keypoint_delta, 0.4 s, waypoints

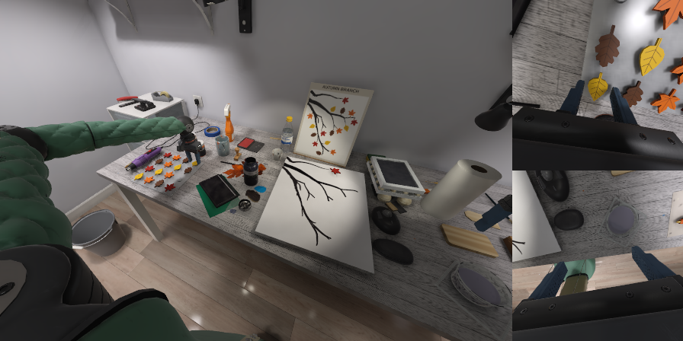R 560 354 199, 0 100 0, 93 0 -36, 110. L -336 597 768, 0 100 -1, -92 1 39, 45. Base. Head 21 41. Camera 1395, 0 66 75, 100 0 0

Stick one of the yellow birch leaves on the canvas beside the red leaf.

R500500500 L500509500500500499500500499 B500500500
